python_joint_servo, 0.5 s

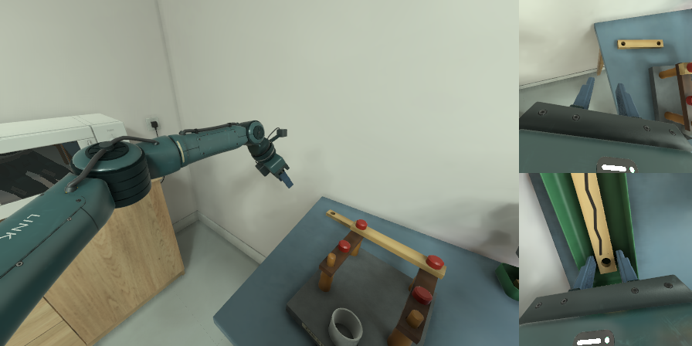R joints 99 66 -123 51 -80 76 -75, 447 -639 22, -8 -13 -99, -86 51 0, 38. L joints 100 7 -101 48 118 -57 -25, 657 -33 177, 28 -50 -82, -87 -49 0, 40. Torso joints 278. Base. Camera 121 7 476, 89 7 -45, 8 -100 0
right.servo_j([1.731, 1.144, -2.141, 0.899, -1.399, 1.325, -1.311])
right.gripper.move(0.038)
left.servo_j([1.750, 0.126, -1.766, 0.840, 2.064, -0.996, -0.435])
left.gripper.move(0.040)
torso.move(0.278)
base.move(0.000, 0.000, 0.000)

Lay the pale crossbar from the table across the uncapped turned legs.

right.servo_j([1.847, 1.172, -2.117, 0.932, -1.446, 1.441, -1.311])
